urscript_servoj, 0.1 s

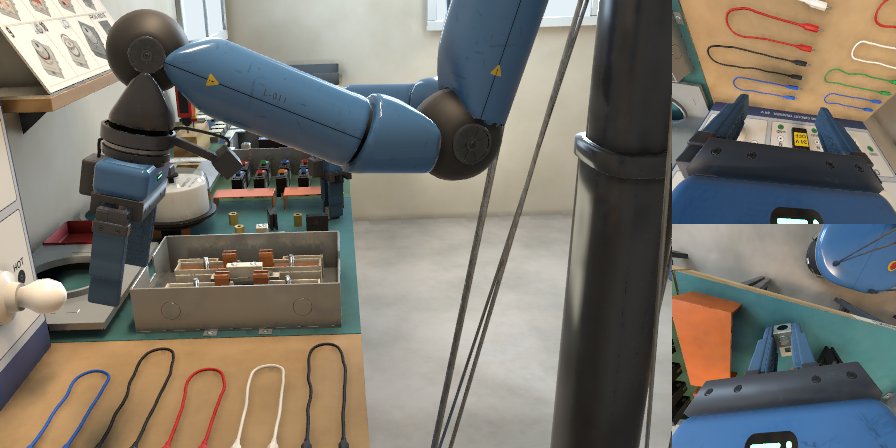R joints 39 -8 94 0 -86 -64, 312 -401 21, 0 0 -100, -42 91 0, 23. L joints 11 10 106 0 -101 -11, 526 305 203, 24 5 -97, -1 100 5, 94. Torso joints 845. Base. Camera 303 926 475, 0 -94 -35, -100 1 -3
servoj([0.6745, -0.1473, 1.6434, -0.0014, -1.4985, -1.1103]) # right
rq_move(194) # right
servoj([0.1984, 0.1661, 1.8446, -0.0007, -1.7625, -0.1977]) # left
rq_move(0) # left
set_torso([0.845])
set_base([0.000, 0.000, 0.0000])

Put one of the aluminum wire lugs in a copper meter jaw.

servoj([0.6716, -0.1516, 1.6614, -0.0013, -1.5122, -1.1074]) # right
rq_move(255) # right
set_base([0.000, 0.000, -0.0002])
